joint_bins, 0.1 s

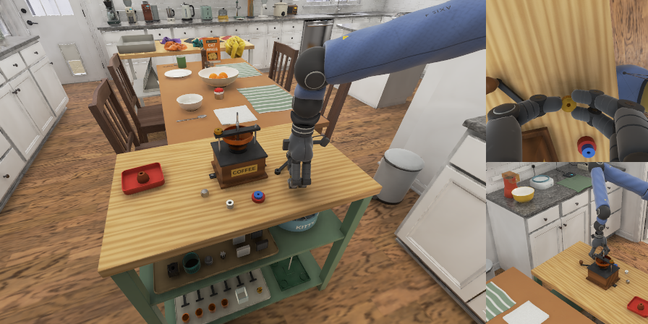R joints 124 36 -126 118 -65 17 -13, 675 -198 28, -1 0 -100, -100 0 1, 13, tips 0 -19 158, 15 16 159, -15 18 160. Torso joints 497. Base. Head -3 38. Camera 142 -9 525, 79 -3 -62, -4 -100 0

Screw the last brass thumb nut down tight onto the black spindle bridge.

133 126 130 125 126 135 114 0 128 128 128 128 127 128 128 128 128 127 128 128 128 128 128
